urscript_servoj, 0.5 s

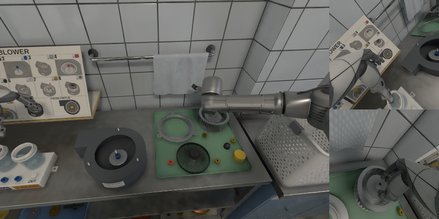R joints 65 54 -83 99 45 -87 121, 698 -315 98, -1 1 -100, 58 -81 -1, 36, tips 14 25 134, 25 77 135, 7 77 135, -11 43 71. L joints 32 107 -40 128 82 -38 26, 532 439 278, 1 0 -100, -94 34 -1, 104, tips 9 10 133, 25 -112 135, 6 -113 135, -11 -113 131. Torso joints 749. Base. Camera 138 -7 662, 72 -7 -69, -9 -100 0
servoj([1.1292, 0.9479, -1.4422, 1.7307, 0.7810, -1.5251, 2.1050]) # right
rq_move(165) # right
set_thumb([0.014, 0.025, 0.134]) # right
set_index([0.025, 0.077, 0.135]) # right
set_middle([0.007, 0.077, 0.135]) # right
set_ring([-0.011, 0.043, 0.071]) # right
servoj([0.5624, 1.8616, -0.7039, 2.2410, 1.4346, -0.6669, 0.4501]) # left
rq_move(0) # left
set_thumb([0.009, 0.010, 0.133]) # left
set_index([0.025, -0.112, 0.135]) # left
set_middle([0.006, -0.113, 0.135]) # left
set_ring([-0.011, -0.113, 0.131]) # left
set_torso([0.749])
set_base([0.000, 0.000, 0.0000])

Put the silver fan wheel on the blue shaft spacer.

servoj([1.1253, 0.9352, -1.4339, 1.6875, 0.7895, -1.5495, 2.1343]) # right
set_thumb([0.015, 0.025, 0.134]) # right
set_middle([0.007, 0.076, 0.135]) # right
set_base([0.000, 0.000, 0.0002])
